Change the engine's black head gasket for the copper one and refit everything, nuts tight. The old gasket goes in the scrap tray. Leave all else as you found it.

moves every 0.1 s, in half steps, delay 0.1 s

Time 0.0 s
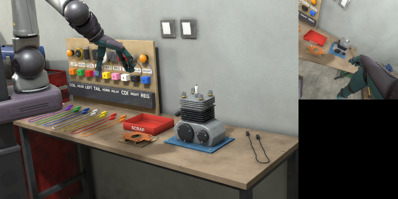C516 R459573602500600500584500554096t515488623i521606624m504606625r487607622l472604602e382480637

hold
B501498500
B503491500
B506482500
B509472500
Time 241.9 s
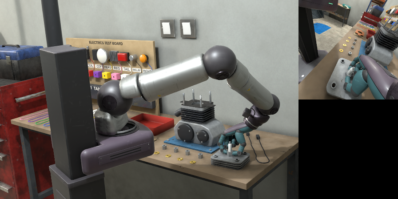C516 R557661608480595478424499564008t515531608i518563610m506545563r490543556l478542550e541563552

Rt500488499i499512498m500499505r500498503l500498504
R498500501t501491499i499508498m500498507r500497504l500499503
Rt501496499m500498508r500498506l501498505
Ri500500499m500500506l501499502
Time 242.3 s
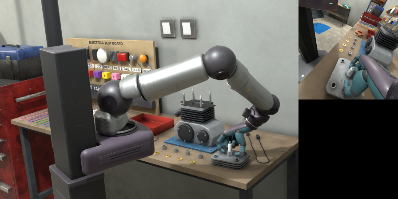C516 R557661609480595478424499564023t516520607i517573608m506543568r490541559l478541553e541563552

Ri500499500m500501504l500500502
Rt500501499r500500502l500500502
Rr500500502
Rm500500501r500500502
Rr500500502l500500502
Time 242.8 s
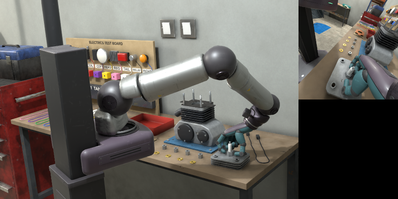C516 R557661609480595478424499564022t516522606i517573608m506544574r490540564l478540557e541563552

Rr500500502
R498488499
R498470499l501500501
R498448499
R500434500
R500424500t500496501i499503500
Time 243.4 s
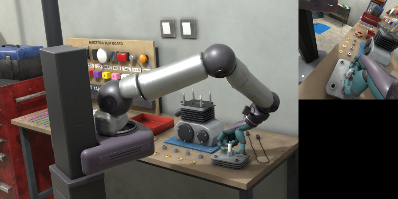C516 R557658609481595478424500564022t516522606i517573608m506544574r490540566l479540559e541561552

R498418501
R498400499t500497500
R498376499
R493356506
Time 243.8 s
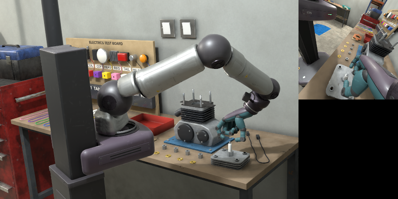C516 R558645609481596478424500564026t516518607i516575608m506544574r490540566l479540559e537553551

R489344520
R474352544502496499500e462436514
R456372576510488497500
R439406605515480496500
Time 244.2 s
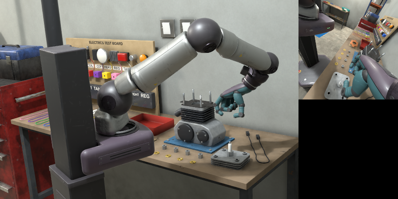C516 R556622611481596478423500564027t516518606i516575608m506544574r490540566l479540559e530541552

R428442625522476496500
R421470639522474496500
R420488643524474498500
R418496644522474498500
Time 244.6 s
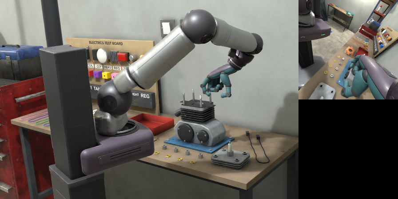C516 R547610630485598485416496555027t516518606i516575608m506544574r490540566l479540559e529536558

R418498644524476498500
R420498641522476498500
R421498639522478498500
R432506619520480499500
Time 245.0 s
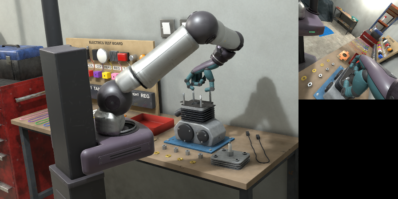C516 R535609653488599495409491542027t516518606i516575608m506544574r490540566l479540559e532539570

R451520588515486500500
R470526551511492501500
hold
hold
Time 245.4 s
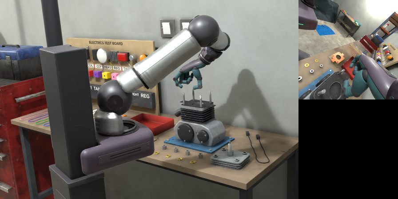C516 R526612670488599503406488532027t516518606i516575608m506544574r490540566l479540559e535543581

hold
hold
hold
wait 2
R499498496
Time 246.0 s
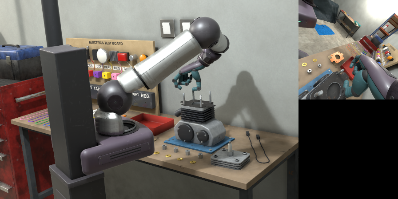C516 R525613671488599504406487532027t516518606i516575608m506544574r490540566l479540559e535544582

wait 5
R499514498
R499530498
R499546498
R499552498
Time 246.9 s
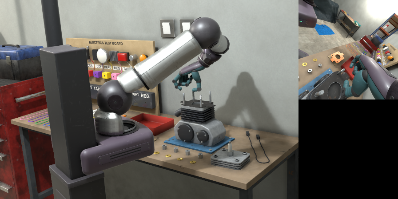C516 R525615671488599504406487532027t516518606i516575608m506544574r490540566l479540559e535545582

R498556499
R497554497
R498546499
R499534498t501505500i501494500
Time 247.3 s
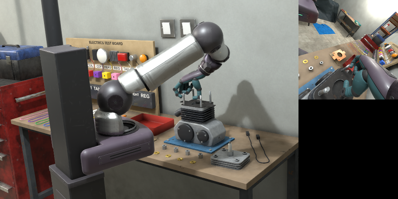C516 R525623671488599504406487532027t516518606i516575608m506544574r490540566l479540559e537548583

Rt501511500i501488500
R499508498t501511500i502488500
Ri501492500l500499500
Rt499498500i500498499
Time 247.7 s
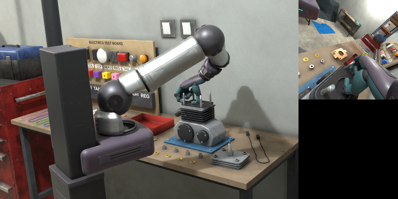C516 R525628671488599504406487532016t517525607i517568609m506544574r490540566l479540559e538550583

Rt499497499i501496497m500500499r500500499l500500499
Rt499500498i501493496m500500497r500500497l500500497
Rt500502499l501500497
Rt500505498i501492497m500500497r500500497l501500497
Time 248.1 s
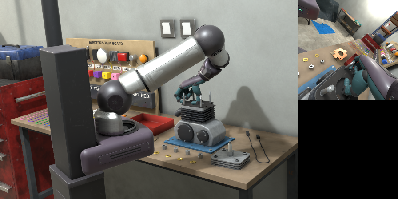C516 R525628671488599504406487532018t517523606i517567608m506544573r490540565l479539558e538551583

Rm500500497r500500497
Rt500504498m500500497l500500498
Rm500500497r500500497l500500498
Rm500500497l500500498
